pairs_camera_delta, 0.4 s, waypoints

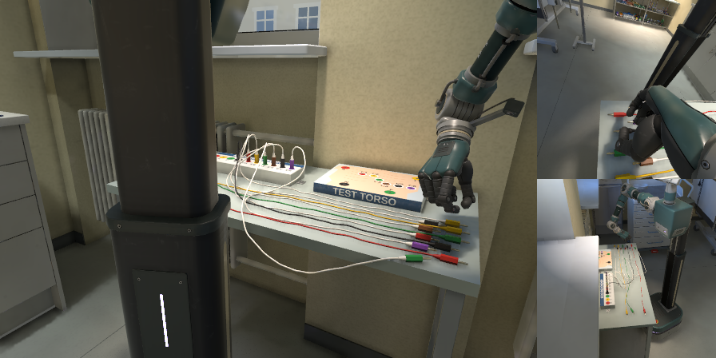R 356 63 625, 21 98 0, -81 18 -55, 10, tips 18 29 107, 18 65 108, 7 43 74, -10 40 66, -21 39 59. Base. Camera 338, 1 -95 -32

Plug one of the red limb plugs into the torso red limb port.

position x=-37 y=+80 z=-16 rotation rx=+0.6 ry=+0.5 rz=+0.2 grip=+1 thumb thumb_x=-1 thumb_y=+0 thumb_z=+0 index index_x=+0 index_y=+0 index_z=-1 middle middle_x=+0 middle_y=+0 middle_z=+0 ring ring_x=+0 ring_y=+0 ring_z=+0 little little_x=+1 little_y=+0 little_z=-1 | base forward=+0 left=+0 turn_left=+0.0
